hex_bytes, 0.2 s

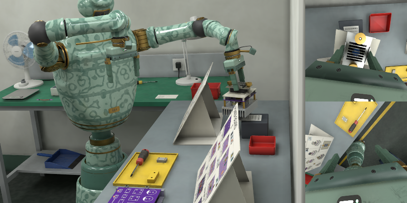R -144 410 1736, 0 100 0, -80 0 -60, 110. L 325 529 1903, 16 98 -9, -52 1 -85, 66. Base. Camera 754, -2 29 96, 100 8 0

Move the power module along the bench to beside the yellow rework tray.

8008008008008008000008008008008008008007EE8357AA813
